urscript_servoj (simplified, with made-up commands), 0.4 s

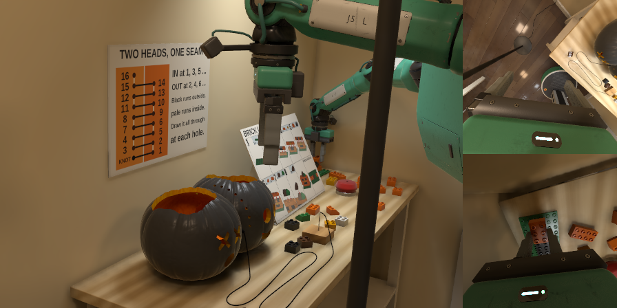R joints 55 87 -106 37 -46 61 -117, 245 -945 818, -1 0 -100, -82 57 1, 30. L joints 118 63 -106 97 104 -98 33, 567 417 1164, 0 0 -100, 0 -100 0, 110. Torso joints 667. Base. Camera 636 1219 1345, -2 -97 -24, -100 1 5
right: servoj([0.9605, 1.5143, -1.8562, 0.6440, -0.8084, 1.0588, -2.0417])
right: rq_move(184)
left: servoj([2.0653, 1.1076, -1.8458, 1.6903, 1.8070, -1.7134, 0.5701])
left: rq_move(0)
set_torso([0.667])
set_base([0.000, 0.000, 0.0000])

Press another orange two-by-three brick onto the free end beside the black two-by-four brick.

right: servoj([0.9305, 1.4943, -1.8649, 0.6281, -0.7687, 1.0416, -2.0545])
right: rq_move(208)
set_base([0.000, 0.000, -0.0002])
